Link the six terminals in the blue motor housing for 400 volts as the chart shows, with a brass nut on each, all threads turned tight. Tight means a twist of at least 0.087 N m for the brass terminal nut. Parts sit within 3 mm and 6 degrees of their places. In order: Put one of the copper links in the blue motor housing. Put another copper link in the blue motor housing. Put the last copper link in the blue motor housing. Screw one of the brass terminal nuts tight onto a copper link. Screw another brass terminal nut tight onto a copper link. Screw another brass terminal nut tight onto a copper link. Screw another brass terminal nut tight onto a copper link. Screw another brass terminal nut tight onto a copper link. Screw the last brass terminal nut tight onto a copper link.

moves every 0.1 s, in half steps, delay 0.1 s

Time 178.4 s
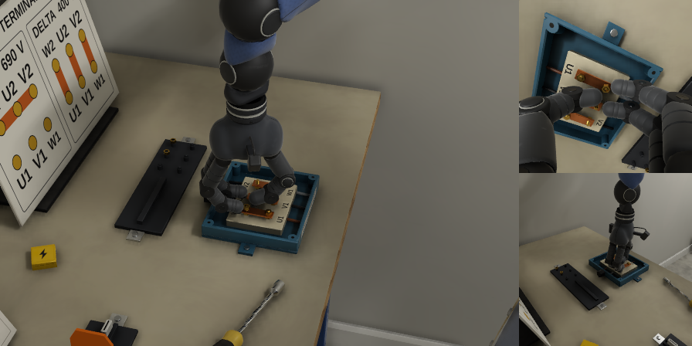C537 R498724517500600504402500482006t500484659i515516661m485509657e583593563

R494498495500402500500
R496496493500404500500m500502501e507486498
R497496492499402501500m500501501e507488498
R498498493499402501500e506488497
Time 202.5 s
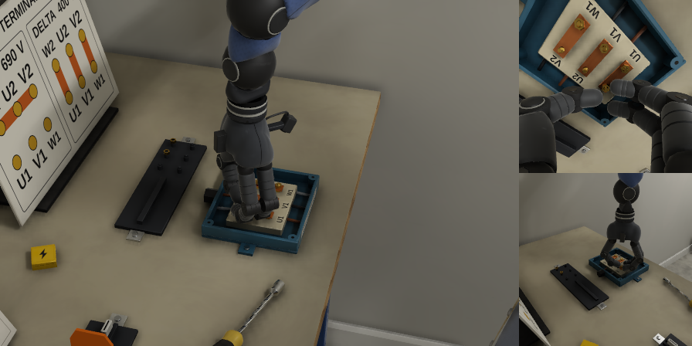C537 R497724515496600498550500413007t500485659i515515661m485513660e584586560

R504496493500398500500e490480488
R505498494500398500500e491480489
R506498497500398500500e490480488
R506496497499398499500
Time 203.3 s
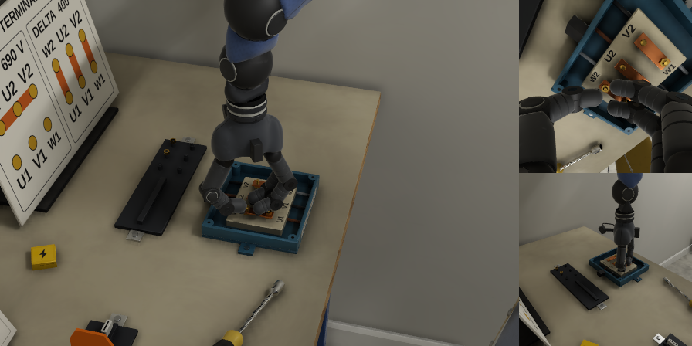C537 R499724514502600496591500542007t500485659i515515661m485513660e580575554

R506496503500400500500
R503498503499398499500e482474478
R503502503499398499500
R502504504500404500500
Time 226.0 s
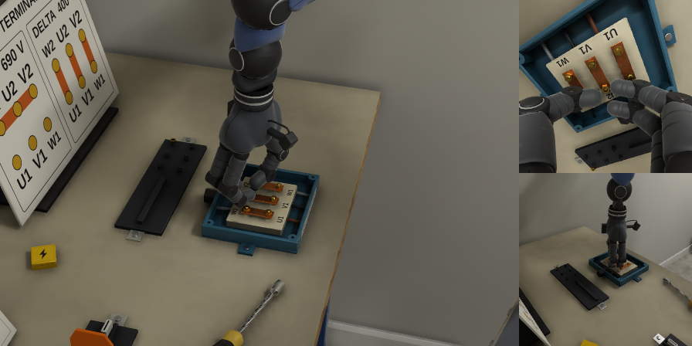C537 R499724526496600503435500424008t500484659i515515660m485513660e590591564

R498498493500398500500e503488497
R500498492500398500500
R500498492500400500500e500488494
R500496492500400500500
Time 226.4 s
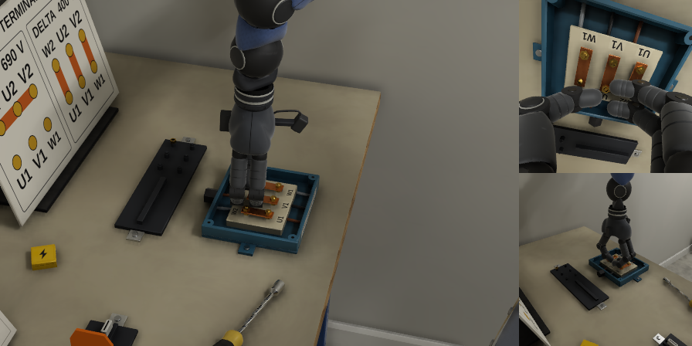C537 R499724524495600500503500400007t500484659i515514660m485513660e590588563

R503496491499400499500e497480492
R504496493499398499500e494480492
R505498494500400500500e493482490
R504498493500400500500e493480490
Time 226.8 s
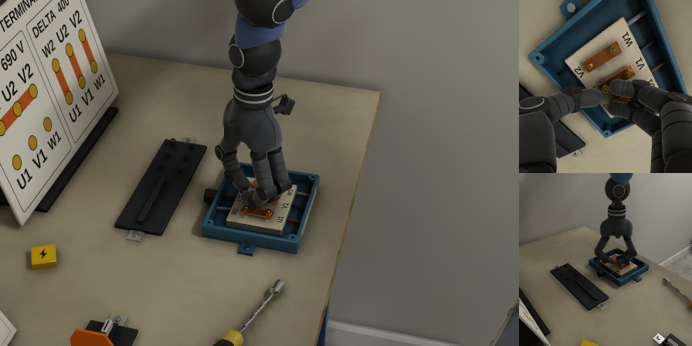C537 R499724523497600497569500428007t500484659i515514660m485513660e589583561

R505496494500398500500e490478488
R504496496500398500500e490476488
R507498498500398500500
R507498498500400500500e484476482
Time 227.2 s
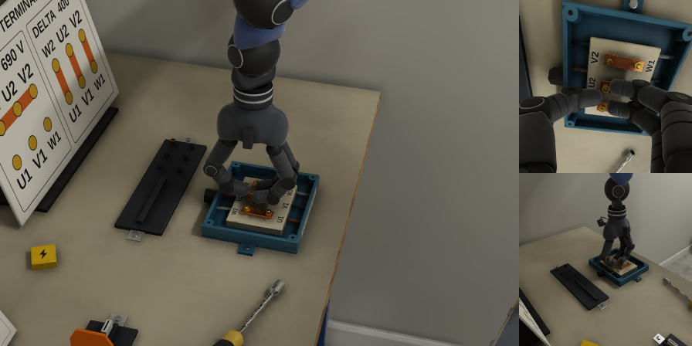C537 R500724522499600496600500492007t500484659i515514660m485513660e587578558

R507498498500398500500
R506496500500398500500e481474479
R504496501499400499500
R506498503499398499500e477474478
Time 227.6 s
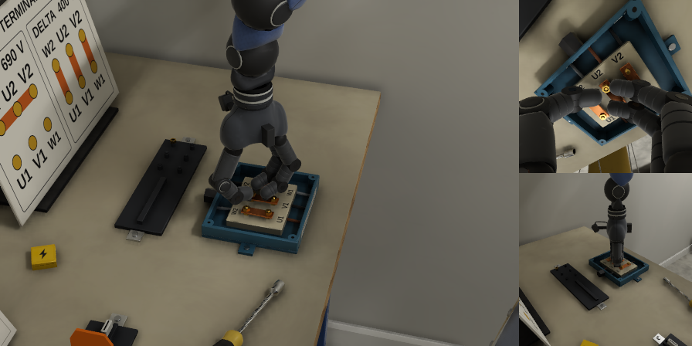C537 R502724523502600497579500561007t500484659i515514660m485513660e583572554

R504500501500404500500e484488488
R503500503500418500500e503522514
R503502500500440500500e517550532
R501500501500470500500
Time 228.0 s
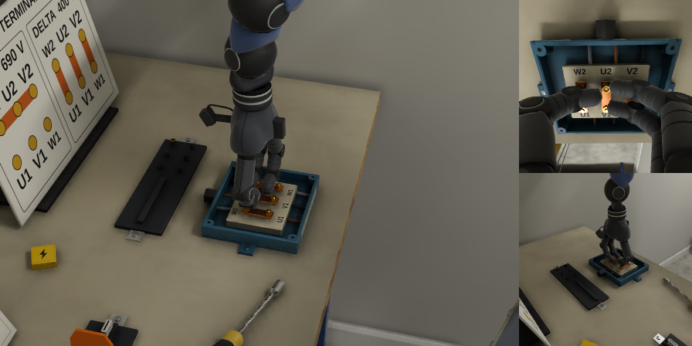C537 R502725524504600499528500596007t500484659i515514660m485513660e581570552

R501498499500490500500
hold
hold
hold
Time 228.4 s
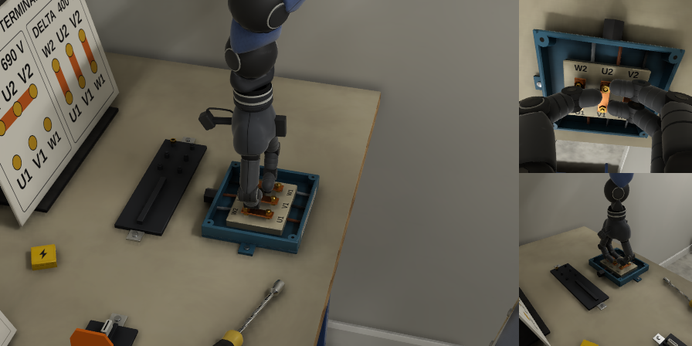C537 R503725524504600499519500598007t500484659i515514660m485513660e582574554

R500498497500502500500t500503500i500497500m500498501e503518511
R498498496500504500500t500505500i500495500m500496501e506526517
R500498497500508500500t500505500i500495500m500495500e508532518
R500498494500512500500t500505500i500500499m500495500e509538520
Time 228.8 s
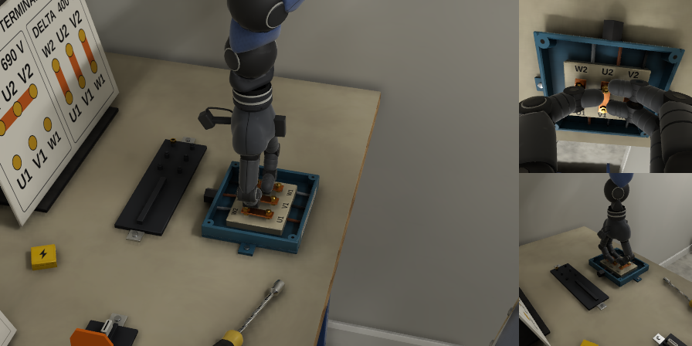C537 R502725524504600499521500598002t500487659i515512661m485511661e583576556

R500498494501532501500t500502498i500496498m500498499e516542524
R500498494501556501500t500507494i500492495m500495496
R498498496501580499500t500512490i500487492m500492493
R497498494500594500500t500514490i500487492m500491494
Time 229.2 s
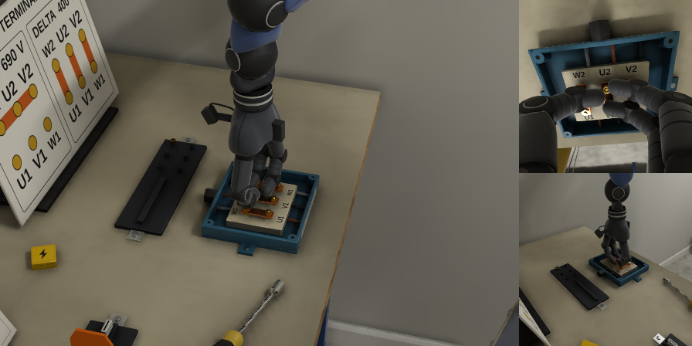C537 R502725523503600498548500587000t500488659i515512661m485506658e586583560

R496496493500600500500t500515490i500485492m500493497
R496496496500602500500e513532515
R496496496501604499500t500515490m500495498
R496496496503602500500i500484492
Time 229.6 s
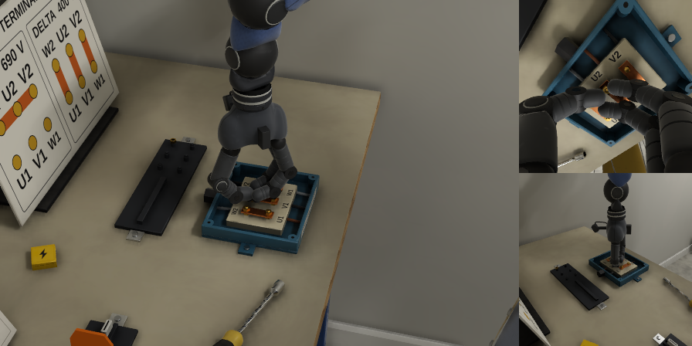C537 R501725522501600496594500534000t500489659i515512661m485501656e589589563

R496498496501602501500e513528512
R497498497500602500500
R496498499500602500500
R496498499500600500500e506526508
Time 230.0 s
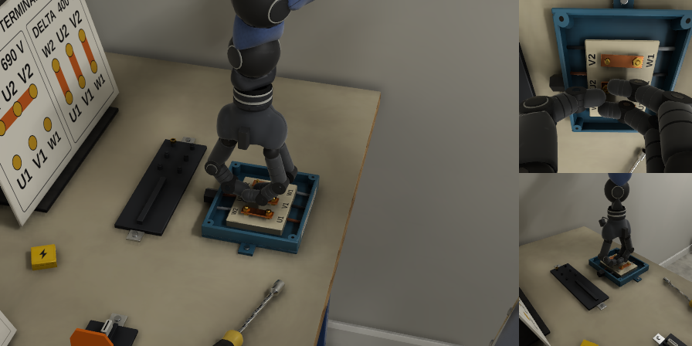C537 R500725523498600496592500461000t500489659i515511661m485501656e592594566

R497498500500600500500
R497498500500602500500e503520506
R499498499501602499500
R499498499500600500500
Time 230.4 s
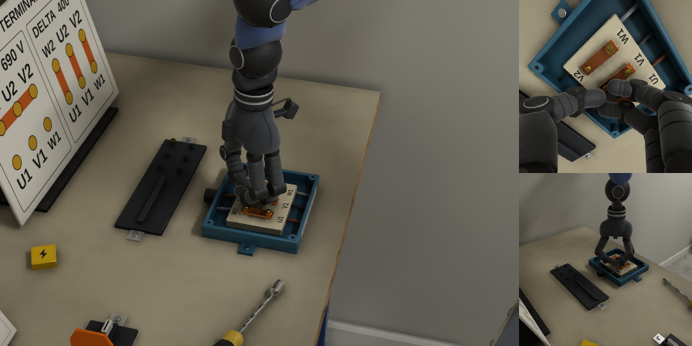C537 R499725524496600498543500410000t500489659i515511661m485501656e593599567

R500498500500600500500e504520507
R500498500500598500500
R501498499500596500500
R501498499500598500500e497516503
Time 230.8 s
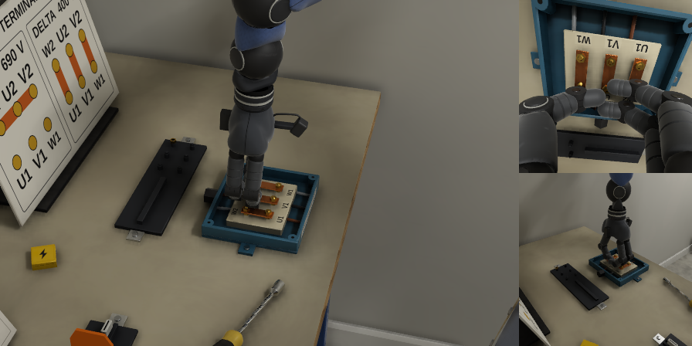C537 R499725525496600501474500404000t500488659i515511661m485501656e594602568

R501498499500598500500
R503498497500598500500
R503498497500598500500e493518502
R503498497500600500500
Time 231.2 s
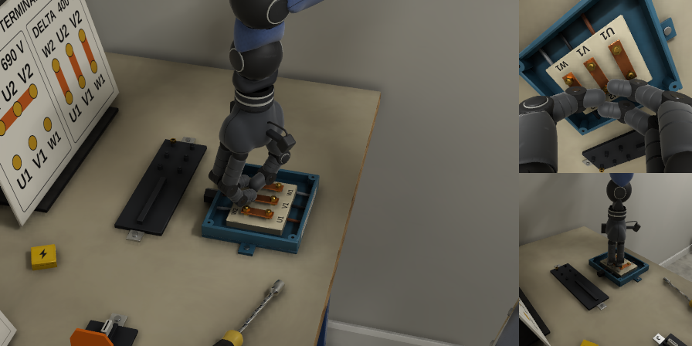C537 R500725526497600504417500444000t500489659i515511661m485501656e593605569

R501498496500600500500e492514500
R503498494500602500500
R503498494501602501500e496514502
R503498494501594501500e494496497
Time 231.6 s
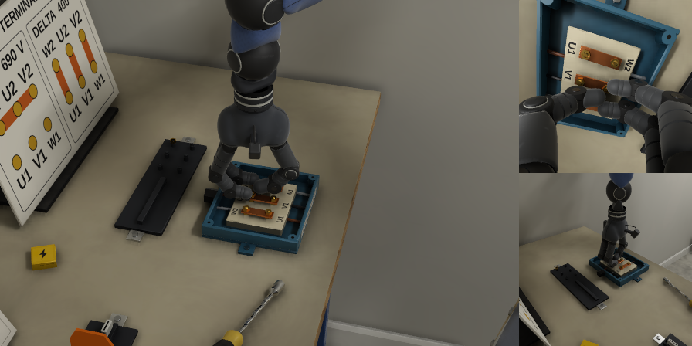C537 R501725526501600504401500513000t500488659i515511661m485501656e592608569

R501498493500582500500e487462488
R500498494500558500500e485450483
R498498496500528500500
hold
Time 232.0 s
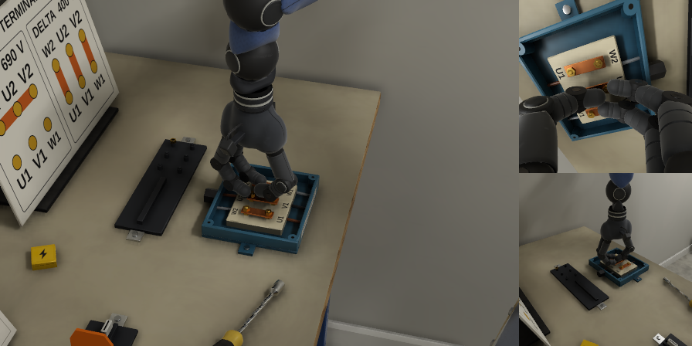C537 R502725526503600504420500560000t500489659i515511661m485501656e590602567

hold
R497496497t500513492i500487493m500496498
R497494497501494501500t500505497i500495498m500499499
R496492499501462501500t500499500i500501500m500501500e498490496
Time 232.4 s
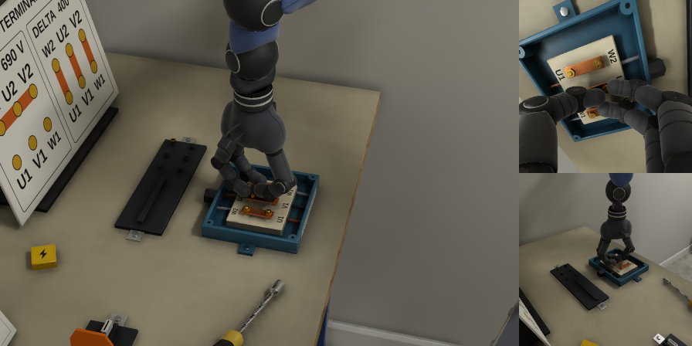C537 R502725526503600503421500561000t500488659i515511661m485501656e590601567

R494492500500426500500t500498500i500502500m500502500e500482494
R493492499500404500500t500497500i500504500m500504500e501482496
R493494499500398500500t500496500i500505500m500505500e503486497
R494496497500398500500t500497499i500502499m500509502
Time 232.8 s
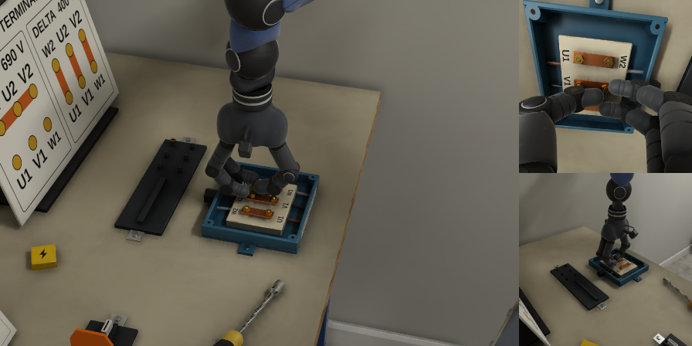C537 R501724526501600505401500512000t500486660i515514662m485503656e590597566

R496498496500398500500t500499499i500500499m500508503e507486498
R496498496500398500500m500507503
R494496495500398500500e506486497
R496498493500400500500e507486498
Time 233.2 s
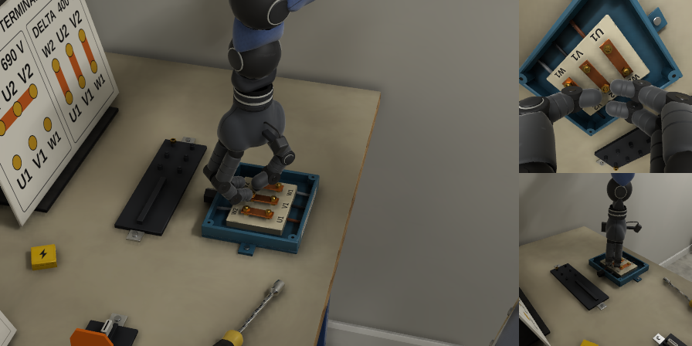C537 R499724526497600504418500442007t500484659i515515661m485512659e590594565

R497496492500400500500e506486497
R498496493499398499500e503488497
R500498492499398499500
R500498492499398501500e501486496
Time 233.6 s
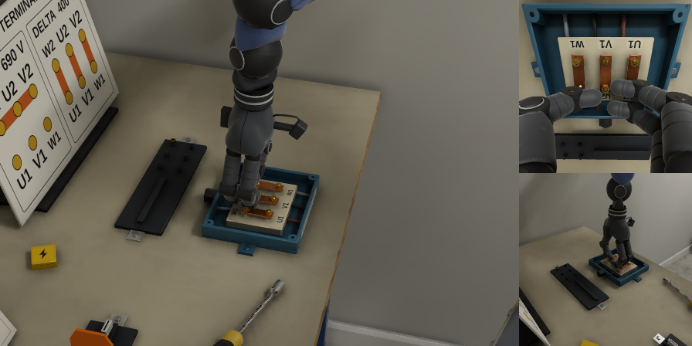C537 R499724525496600501478500402007t500484659i515515661m485513660e591590564

R500498492500400500500
R501496493500400500500
R503498491500398500500e498482493
R504498493500398500500e495480490
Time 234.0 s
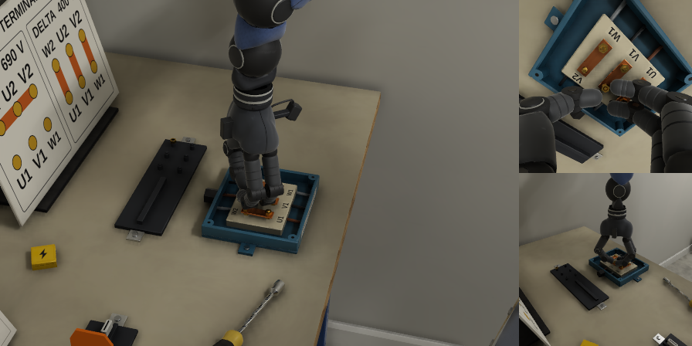C537 R499724523496600498549500413008t500484659i515515661m485513660e590587563

R504496493500398500500e491478489
R505496494500400500500e491480489
R506496497500400500500e490478488
R507498496499398499500
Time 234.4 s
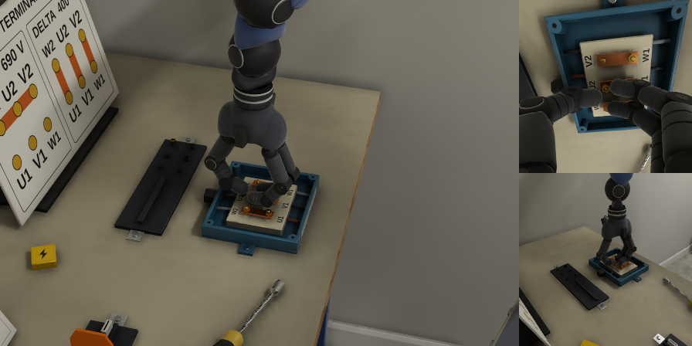C537 R500724523498600496595500468008t500484659i515515661m485513660e588581560

R507496496499398499500e484478485
R507496498500400500500e484474482
R506496500500398500500
R506498500500398500500e482476481
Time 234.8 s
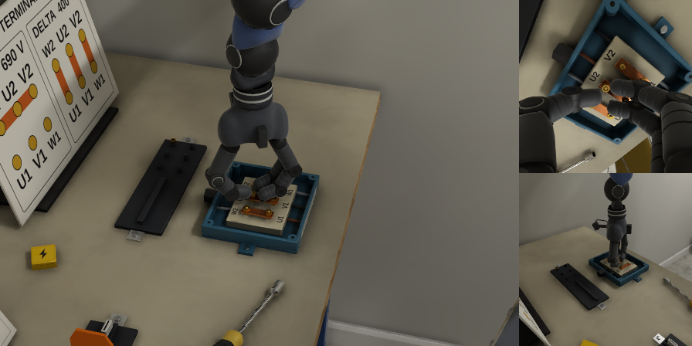C537 R501724522502600496592500539008t500484659i515515661m485513660e585576556

R506498503500398500500
R503498503500400500500e479472478
R504500504499400499500
R503500503499408499500e490498496
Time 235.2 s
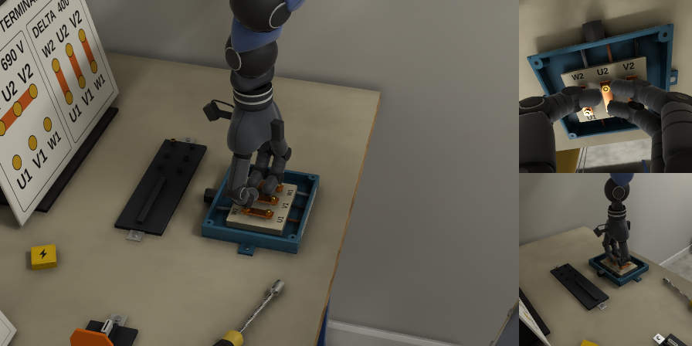C537 R502724524504600499542500591007t500484659i515515661m485513660e581570551

R501502501500422500500e511536524
R501502501500446500500e517546532
hold
R499496499500494500500
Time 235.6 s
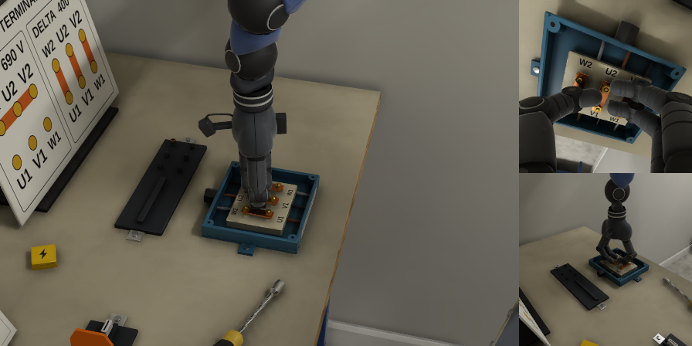C537 R503725525504600500494500600007t500484659i515515661m485513660e582573553

hold
Rt500502500i500498500
R500498497500502500500t500506500i500494500m500496501e503512508
R500498497500504500500e505522513
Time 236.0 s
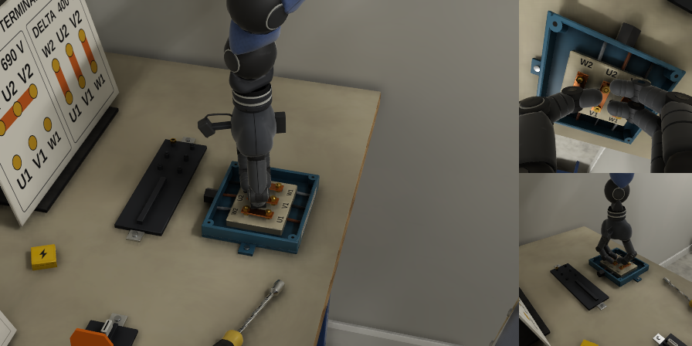C537 R502725524504600500493500600006t500485659i515514661m485513660e582574554

R500498497500506500500t500505500i500494499m500495500e509528517
R501500499500508500500t500501499i500498498m500500499e510530518
R501500496500524500500t500506495i500494496m500496497e515544525
R500498494503550500500t500508493i500492495m500495496
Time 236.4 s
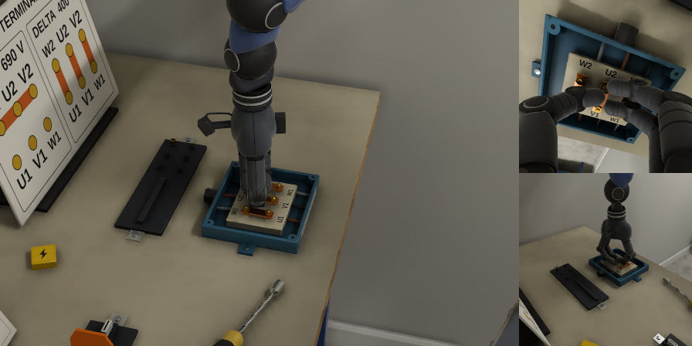C537 R502725524504600500499500600000t500488660i515511661m485509660e583578556

R498498493503574500500t500506496i500494497m500497499
R497496492500592500500t500504498i500496499m500500501
R497496492500598500500t500503499i500497499m500502502
R497496492500602500500e516532518
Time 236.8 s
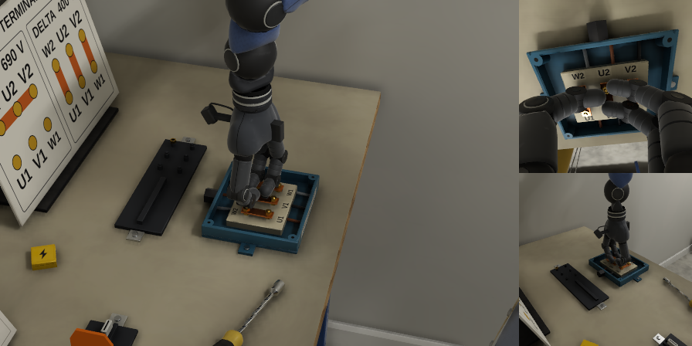C537 R502725523504600498552500585000t500489659i515510661m485506658e586585561

R496498493500602500500e517528516
R496498493500602500500e517530516
R494496495501602501500e516532515
R494496495501602501500e515530514
